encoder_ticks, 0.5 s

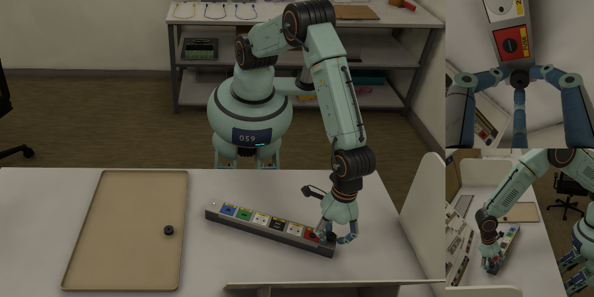R joints -18 43 85 -5 43 -97, 522 177 63, 1 0 -100, -47 88 -1, 33, tips 0 -24 147, 21 12 147, -21 12 146. Torso joints 244. Base. Camera 1164 -128 855, -79 2 -62, 1 100 2
1844,2534,3019,1996,2535,946,33,0,-24,147,21,12,147,-21,12,146,244,0,0,2048

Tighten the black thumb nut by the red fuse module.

1846,2534,3018,2005,2537,253,23,0,-19,147,16,9,147,-17,10,147,244,0,0,2048
